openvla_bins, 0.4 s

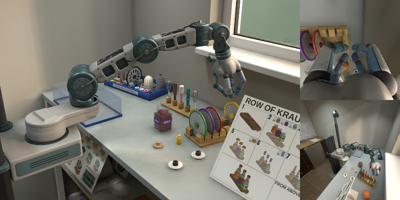R 336 -32 1420, 29 86 42, 92 -13 -37, 22, tips 0 -20 158, 20 0 158, 0 20 157, -20 0 157. Base. Camera 701, -1 -92 -39

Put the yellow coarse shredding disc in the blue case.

135 131 122 130 132 131 35 128 128 128 128 128 128 128 128 128 128 128 128 128 128 128
